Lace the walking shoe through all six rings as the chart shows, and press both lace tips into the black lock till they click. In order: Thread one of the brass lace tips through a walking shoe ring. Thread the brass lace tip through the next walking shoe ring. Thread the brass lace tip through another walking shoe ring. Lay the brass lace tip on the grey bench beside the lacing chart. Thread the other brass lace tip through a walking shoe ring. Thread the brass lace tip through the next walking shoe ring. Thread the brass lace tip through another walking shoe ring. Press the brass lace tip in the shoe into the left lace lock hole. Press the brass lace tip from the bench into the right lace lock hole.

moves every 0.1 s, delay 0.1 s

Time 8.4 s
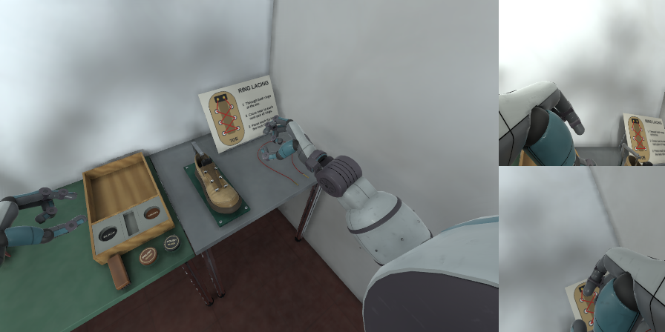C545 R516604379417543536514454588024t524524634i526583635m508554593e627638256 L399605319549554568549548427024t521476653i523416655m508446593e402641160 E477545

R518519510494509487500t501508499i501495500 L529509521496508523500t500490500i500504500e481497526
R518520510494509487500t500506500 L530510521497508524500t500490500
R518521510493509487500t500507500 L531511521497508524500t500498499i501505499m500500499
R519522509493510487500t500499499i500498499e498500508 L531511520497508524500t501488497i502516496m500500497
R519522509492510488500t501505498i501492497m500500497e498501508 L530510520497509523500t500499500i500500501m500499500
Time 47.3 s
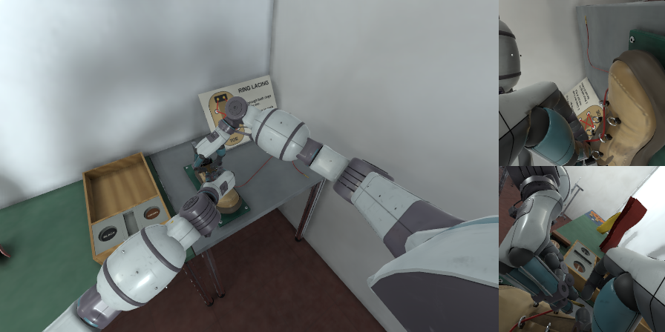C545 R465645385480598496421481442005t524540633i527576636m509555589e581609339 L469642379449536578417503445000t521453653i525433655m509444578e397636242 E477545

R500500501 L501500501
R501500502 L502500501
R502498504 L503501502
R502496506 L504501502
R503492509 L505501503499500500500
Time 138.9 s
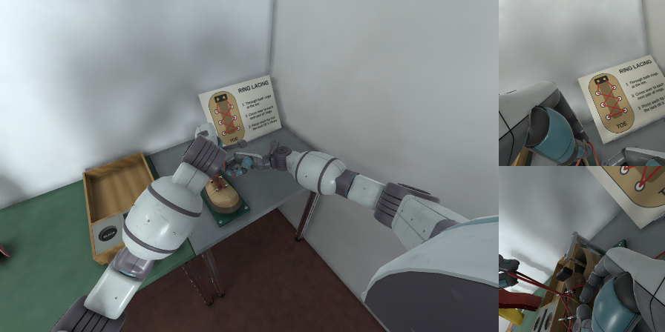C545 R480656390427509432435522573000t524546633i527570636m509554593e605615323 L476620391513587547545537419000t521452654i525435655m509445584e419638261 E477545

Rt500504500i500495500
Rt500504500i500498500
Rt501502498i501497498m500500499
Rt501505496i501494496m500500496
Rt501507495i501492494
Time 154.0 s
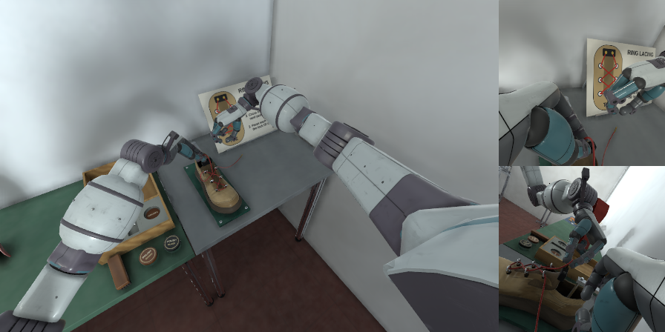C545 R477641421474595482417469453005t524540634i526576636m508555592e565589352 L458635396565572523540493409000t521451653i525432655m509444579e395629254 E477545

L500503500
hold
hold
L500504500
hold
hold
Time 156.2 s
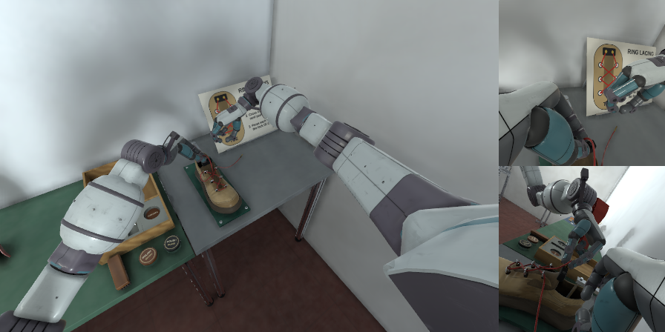C545 R477640421474595483417469454005t524540634i526576636m508555592e566589352 L458635395565572523540493409000t519450653i525432655m509444579e395629254 E477545

R512518515500517495500e520505495 L500501500t502510500i499492500m500501509
R512519515500518495500e521504495 L499499499t502511500i499490500m500500507
R512519515501518495500 L496495498i499491500m500500504
R512520514501518495500 L492492497t500504500i499496500m500500503
R511518515501518495500 L488483496500501500500i499500500m500500503e487491500
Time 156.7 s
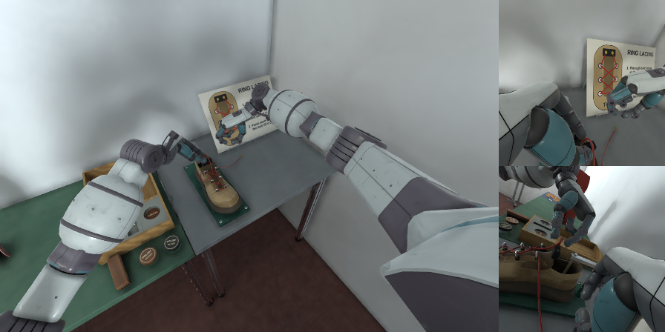C545 R483649428479597489405477479005t524540634i526576636m508555593e574591350 L457635396565572523540493409007t521461653i524423655m509445588e394629254 E477545

R511518515501517495500 L486476494500502501500t500499500i500501500e483487500
R512519515502517495500 L491476489502505507500m500500502
R512519515502518495500 L499483484504510515500
R512519515501518495500 L510489480506515522500m500501502
R512518516501518495500 L516494477507518526500
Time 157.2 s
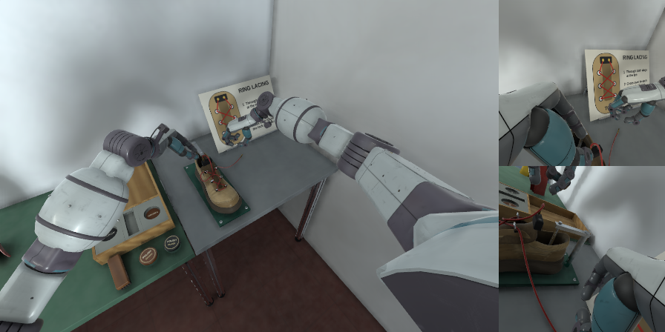C545 R489659436486599496401487509005t524540634i526576636m508555593e582593347 L453625391559578521534500406007t521461653i524422655m509445592e387622253 E477545

R512519515502517495500 L519497476508520528500
R510519514502517495500 L519499476508520529500
R508517513501515496500e504498499 L523499477507520529500
R507516511501512497500 L527501479507520529500
R505515507501508498500 L532503483508520529500
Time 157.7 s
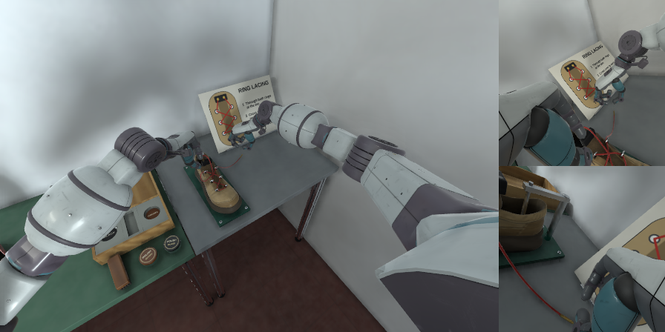C545 R495669444494600500408495538005t524540634i526576636m508555593e584594346 L461624378520596520495522403006t521461653i524422655m509446593e380614255 E477545

R503516503501504498500 L536505486508520529500e504485523
R501515502501502499500 L539506488507520529500e508484528
R501512502 L537505491507518527500e511486528
R500509500 L524505494504511517500
L509502497501504506500
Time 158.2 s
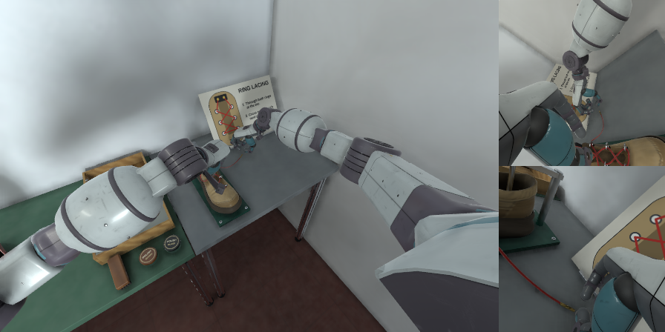C545 R497676446497600501411497545005t524540634i526576636m508555593e583596346 L477626372478591535450521416006t521461653i524422655m509446593e382607267 E477545

hold
hold
L499501500
hold
L501501501
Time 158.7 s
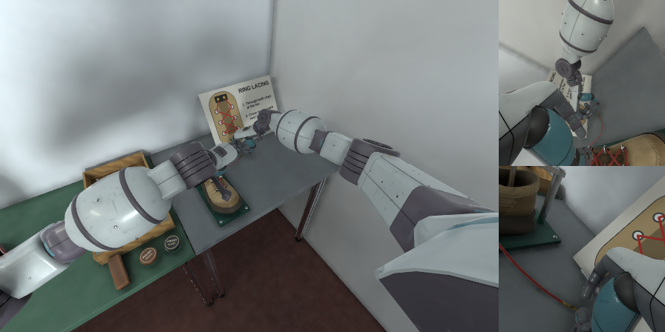C545 R497677446497600501411497545005t524540634i526576636m508555593e583596346 L479627371475589537446519418006t521461653i524422655m509446593e384606269 E477545

R501500500
hold
hold
hold
R499505496500497500500
R498510493500494500500
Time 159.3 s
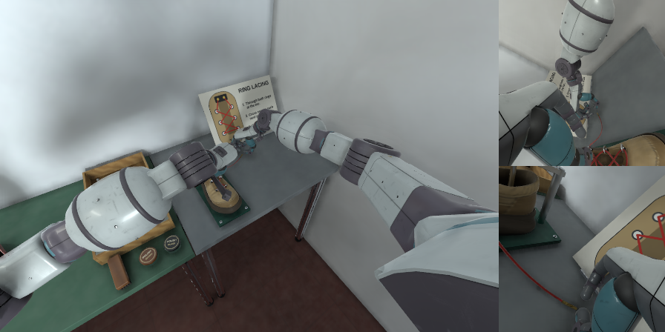C545 R497677446497600501411497545005t524540634i526576636m508555593e583596346 L479627371475589537447519418006t521461653i524422655m509446593e384606269 E477545

R497511495500494500500
R497508500
hold
R499502500
hold
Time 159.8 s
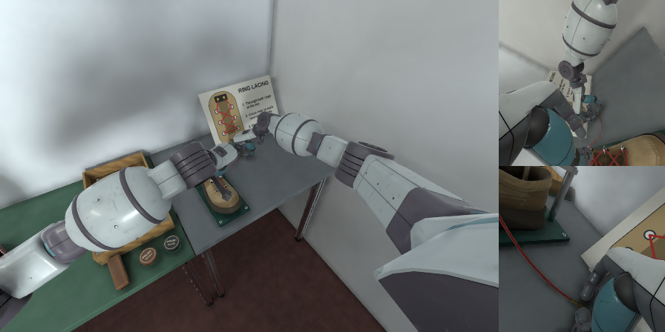C545 R496681445497600501408496539005t524540634i527576636m508555593e580598345 L479627371475589537447519418006t521461653i524422655m509446593e384606269 E477545

hold
R500502500t500504500i500496500
R500504500t500505500i500495500
R500505500t500505500i500495500
R501506500t500504500i500495500
R501507500i500495500
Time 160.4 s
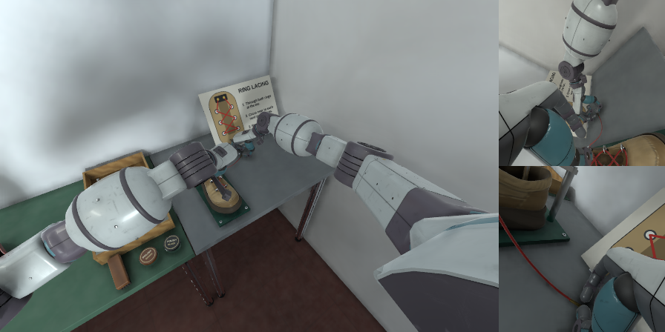C545 R496681445497600501408496539000t524545633i527572635m508555592e579598346 L479627371475589537447519418006t521461653i524422655m509446593e384606269 E477545

Rt500503500
Ri500496501
Rt500503501
Rt501499500i500501500
R501506500t501501499i500499499m500500499
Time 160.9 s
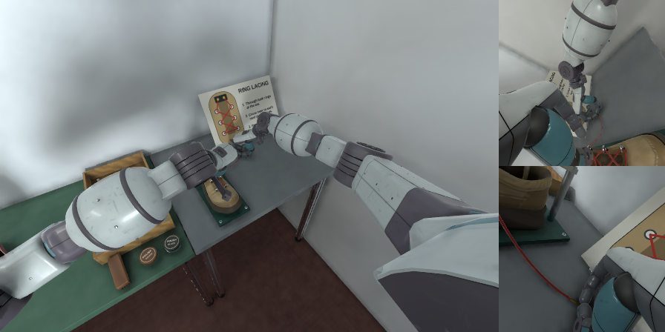C545 R496681445496600501408496539000t524547633i528566635m508555592e579599346 L479627371475589537447519418006t521461653i524422655m509446593e384606269 E477545

R501505500t501503498i501497498m501500496 L500500502
hold
Rm500500496
Rm500500496
Rm500500496
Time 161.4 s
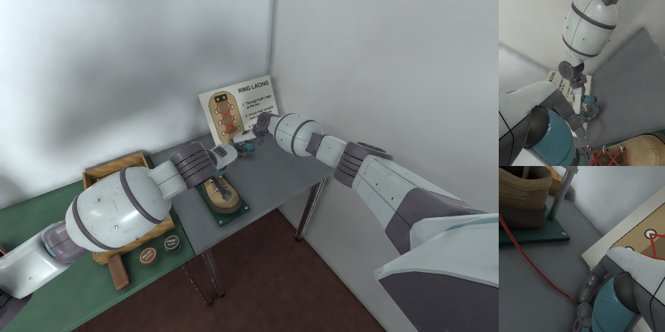C545 R496681445497600501408497539000t524547632i528567634m509555588e579599345 L479627371475589537447519418006t521461653i524422655m509446593e384606269 E477545

hold
Rm500500496
R500500499500499500500 L502501502501502502500
R500492497500498500500m500500496 L505503505502504506500
R498479492501494501500 L508504507502506509500
